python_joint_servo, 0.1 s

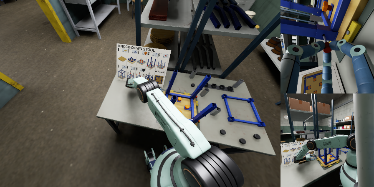R joints -14 85 44 -58 104 -20, 504 -71 58, -34 -92 -21, 31 10 -94, 11, tips 0 -14 146, 12 7 146, -12 6 146. Torso joints 267. Base. Camera 42 195 783, 54 -12 -84, -21 -98 0
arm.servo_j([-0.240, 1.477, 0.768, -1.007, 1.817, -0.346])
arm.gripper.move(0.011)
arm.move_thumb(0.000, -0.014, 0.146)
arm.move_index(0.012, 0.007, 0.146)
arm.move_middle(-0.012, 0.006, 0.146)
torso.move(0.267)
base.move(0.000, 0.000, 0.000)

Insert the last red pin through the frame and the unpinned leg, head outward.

arm.servo_j([-0.231, 1.467, 0.797, -1.009, 1.808, -0.337])
arm.gripper.move(0.000)
arm.move_thumb(0.000, 0.001, 0.138)
arm.move_index(-0.008, -0.004, 0.133)
arm.move_middle(0.008, -0.005, 0.133)
